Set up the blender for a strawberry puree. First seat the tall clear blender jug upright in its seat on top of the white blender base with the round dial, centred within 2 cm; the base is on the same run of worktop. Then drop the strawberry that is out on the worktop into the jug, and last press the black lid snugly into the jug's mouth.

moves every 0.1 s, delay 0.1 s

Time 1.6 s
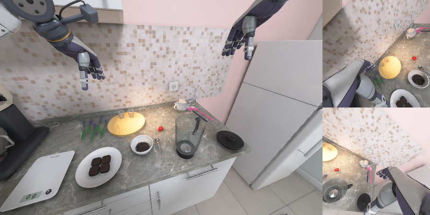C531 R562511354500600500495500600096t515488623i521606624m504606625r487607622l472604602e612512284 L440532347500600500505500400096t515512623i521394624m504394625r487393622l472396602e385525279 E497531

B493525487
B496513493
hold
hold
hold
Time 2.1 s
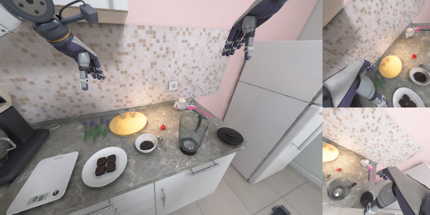C531 R562511354500600500495500600096t515488623i521606624m504606625r487607622l472604602e610512282 L440532347500600500505500400096t515512623i521394624m504394625r487393622l472396602e383525279 E497531

hold
hold
hold
hold
hold
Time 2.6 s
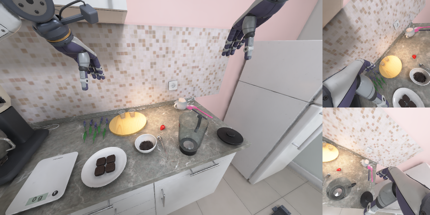C531 R562511354500600500495500600096t515488623i521606624m504606625r487607622l472604602e610512282 L440532347500600500505500400096t515512623i521394624m504394625r487393622l472396602e383525279 E497531

hold
hold
hold
R493519495503494501500t500511501i500489501m500488500r500488500l500491504 L493513485501502500500
R488538491507488501500 L487525471503505500500
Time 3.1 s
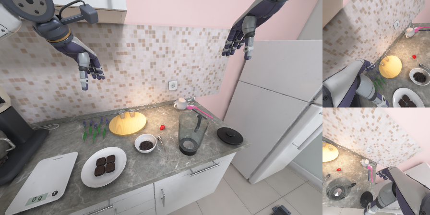C531 R562511354500600500494500600096t515488623i521605624m504606625r487606622l472604602e610512282 L440532346500600500505500400096t515512623i521394624m504394625r487393622l472396602e383525279 E497531

R485550488509485502500t500513501i500487500m500488500r500489500l500493503 L484533461504507500500
R484548487509485502500t500512500i500489500m500488500r500489500l501492503 L486533461503507500500
R484550488508485503500t500512500i500488500m500488500r500488500l501486503 L489535461503507500500
R485550489508485503500t500511500i500494500m500489500r500488500e524532485 L493535463503507499500
R486551490508485503500t500504500m500499500r500494500l500494501 L497537463503508499500
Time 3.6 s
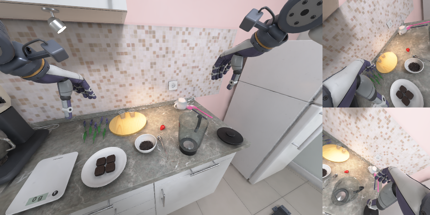C531 R555535349495599514470485594060t515509624i521584625m504584625r488585622l473585609e624528278 L433549328500600506494506400096t515512623i521394624m504394625r487393622l472396602e369538265 E497531

R487551489508485504500t500502500i500496500m500497500r500497500l500498500 L499535465503508499500
R488550489508485504500i500498500m500499500 L500523476502505500500
R488550489507485504500t500504500i500497500m500497500
R489552491507485504500t500501500m500499500 L501501500
R490548492507486505500t500505500i500496500m500498500
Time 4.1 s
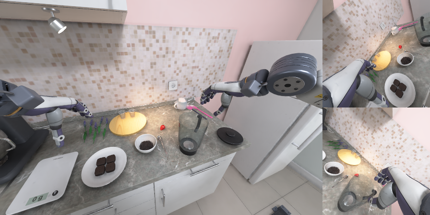C531 R548558345485596524450472582053t515513625i521581625m504581625r488580622l473581609e634544270 L433560317502599511485511402096t515512623i521394624m504394625r487393622l472396602e362548251 E497531

R493531494505491504500t500499500i500499500m500499500
R497512496502496502500t500499500
R499501499
Ri500501500
hold
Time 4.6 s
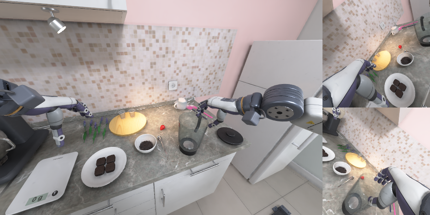C531 R545571342477593528442464573050t515514625i521579625m504579625r488580622l473581609e637552265 L433560317502599510485510402096t515512623i521394624m504394625r487393622l472396602e362548251 E497531

hold
hold
hold
R500500501
hold
hold
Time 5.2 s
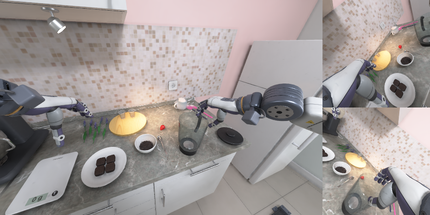C531 R545571342477593528442464573050t515514625i521579625m504579625r488580622l473581609e637552265 L433560317502599510485510402096t515512623i521394624m504394625r487393622l472396602e362548251 E497531

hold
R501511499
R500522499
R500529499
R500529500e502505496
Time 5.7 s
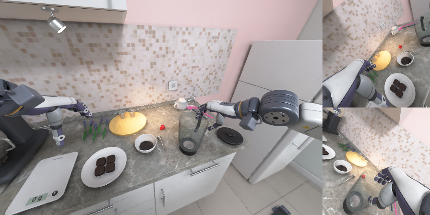C531 R545576342477593528442464573050t515514625i521579625m504579625r488580622l473581609e637553264 L433560317502599510485510402096t515512623i521394624m504394625r487393622l472396602e362548251 E497531

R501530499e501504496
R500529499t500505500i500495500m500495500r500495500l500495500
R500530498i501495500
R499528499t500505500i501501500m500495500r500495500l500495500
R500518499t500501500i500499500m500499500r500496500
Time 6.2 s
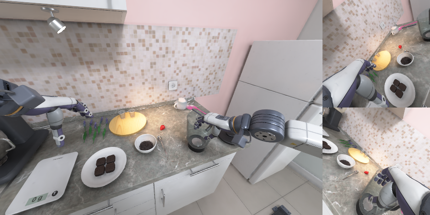C531 R545591342477593528442464573043t515518625i521577625m504575625r488576622l473577609e638556263 L433560317502599510485510402096t515512623i521394624m504394625r487393622l472396602e362548251 E497531

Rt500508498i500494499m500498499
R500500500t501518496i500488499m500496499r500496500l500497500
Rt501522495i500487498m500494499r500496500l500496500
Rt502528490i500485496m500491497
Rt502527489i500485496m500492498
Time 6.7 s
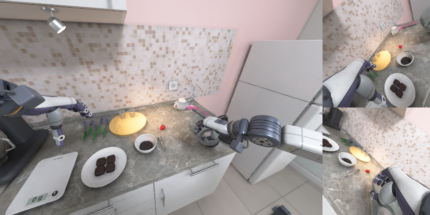C531 R545594342477593528442464573019t517534622i521568624m504569624r488570622l473572609e638557262 L433560317502599510485510402096t515512623i521394624m504394625r487393622l472396602e362548251 E497531

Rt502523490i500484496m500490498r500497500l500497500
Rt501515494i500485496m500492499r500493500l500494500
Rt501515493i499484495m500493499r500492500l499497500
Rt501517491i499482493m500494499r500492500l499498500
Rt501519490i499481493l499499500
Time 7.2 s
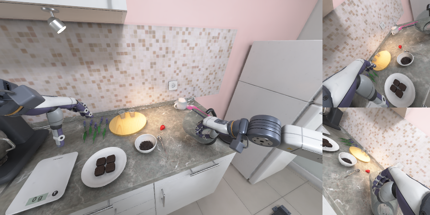C531 R545594342478593528441464573000t518546619i520561624m504556622r488562622l473568609e638557263 L433560317502599510485510402096t515512623i521394624m504394625r487393622l472396602e362548251 E497531

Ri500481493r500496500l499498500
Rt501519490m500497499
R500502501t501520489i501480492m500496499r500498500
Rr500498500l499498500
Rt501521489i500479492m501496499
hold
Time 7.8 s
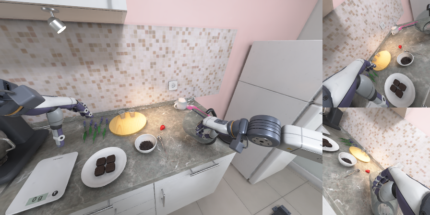C531 R545594342478593529442464573000t519546619i521561624m504554622r488557622l473567609e638557263 L433560317502599510485510402096t515512623i521394624m504394625r487393622l472396602e362548251 E497531

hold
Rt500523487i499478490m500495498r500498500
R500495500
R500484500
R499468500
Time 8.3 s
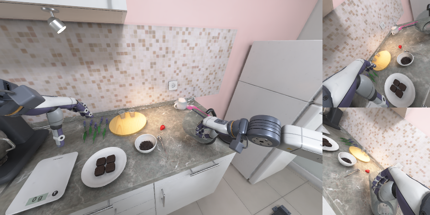C531 R545593342478593529442464573000t520546620i523560625m504552622r488555622l474566609e638557263 L433560317502599510485510402096t515512623i521394624m504394625r487393622l472396602e362548251 E497531

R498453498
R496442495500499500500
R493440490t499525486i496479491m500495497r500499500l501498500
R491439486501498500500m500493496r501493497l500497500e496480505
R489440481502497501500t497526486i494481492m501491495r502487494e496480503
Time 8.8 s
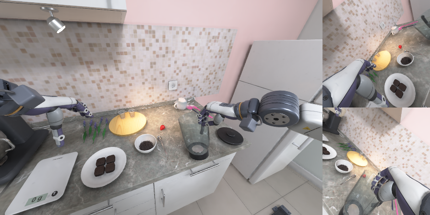C531 R544573340478594527441465573000t521544621i526558624m504556625r487560624l472565609e637552264 L433560317501599510485510402096t515512623i521394624m504394625r487393622l472396602e362548250 E497531

R487442478502497501500t496528485i491484493m501488494r501491496l500498500e495479504
R486445476502497501500m502485492r500498499l500498500e494480506
R486446477502497501500t502525486m501485492e493478506
R486446477501496501500t504525486i500480491r499503501l500498500e491476507
R485446476501496501500e490475507
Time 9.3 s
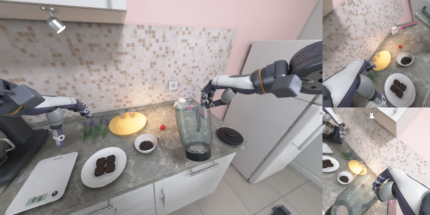C531 R538546330476593528438463569000t514546621i519558625m505558626r488547619l473562609e634542267 L433560317501599510485510402096t515512623i521394624m504394625r487393622l472396602e362548250 E497531

R485446476501497501500e488473507
R485445476501497501500i502481491m502485492r500503502l500498500e487473507
R486446476500497501500e486472506
R487451478500497501500e486474505
R490462483501498501500t504525486l500498500e489479502
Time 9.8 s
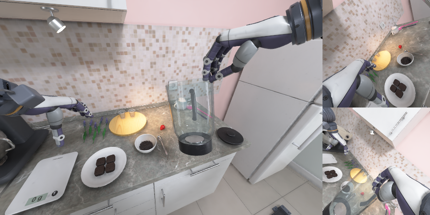C531 R531519319473593527434462565000t516546621i522558625m504558626r488549620l472560609e627528271 L433560317501599510485510402096t515512623i521394624m504394625r487393622l472396602e362548251 E497531

R493475489
R497487495500499501500
Rt504525486m500485491r500499500l500498500
hold
Rr500501500
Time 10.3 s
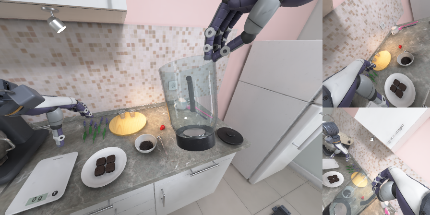C531 R528509314472592526433462563000t516545621i523557625m505558626r488549620l472557609e624522272 L433560317502599510485510402096t515512623i521394624m504394625r487393622l472396602e362548251 E497531

R500498499501500501500t505525486i497481491m501485491r499503501l501498499
R500498499 L499500499
R500499500m501484491r500501501
R501501503
R502503505500501501500m502484490r500502501
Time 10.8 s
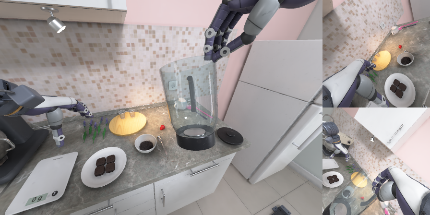C531 R528509314472592527433461563000t516545621i521558625m503557625r488549620l473555608e624522272 L433560317502599510485510402096t515512623i521394624m504394625r487393622l472396602e362548250 E497531

R504506509500502501500
R505511513500502500500t502522487i498482492m502496500r500498499
R505520519500502499500m500502504
R507523525500503499500t499491506i502497501m500507508r500501501l499498501
R508526529500504500500m500506507
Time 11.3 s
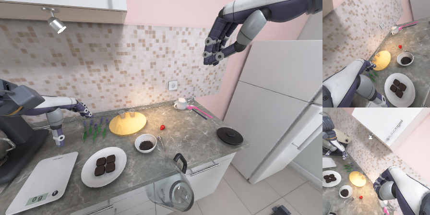C531 R530514320472592528435461565000t516552619i516558625m504544619r488548620l473555608e625525273 L433560317502599510485510402096t515512623i521394624m504394625r487393622l472396602e362548251 E497531

R510528532500504500500i504493500
R511532534500504500500t499500500i500491497m500501501e506514501
R510529531500504500500t501516493i499484494m500497498
R506517518t500508497i499490496m500500499
Rt499499500i499495498m500502500
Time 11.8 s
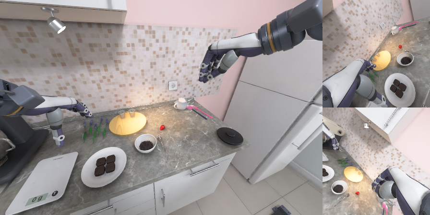C531 R534528335474592529439461569000t516548623i521556626m504547624r488551621l472553609e628532274 L433560317502599510485510402096t515512623i521394624m504394625r487393622l472396602e362548250 E497531

R499500500t499497500m500502501
Ri500495498
Ri500495499
Ri500496499
E497502
E481511
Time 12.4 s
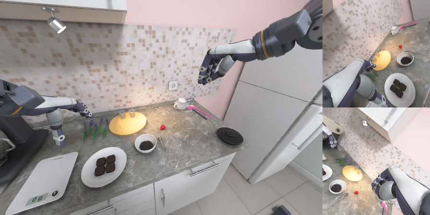C531 R535529337474592530440461569000t516546622i522556626m504547624r488551621l472553609e628533274 L433560317502599510485510402096t515512623i521394624m504394625r487393622l472396602e362548250 E497531

E453529
Rt499499500 E418550
E387569
E366581
E359586
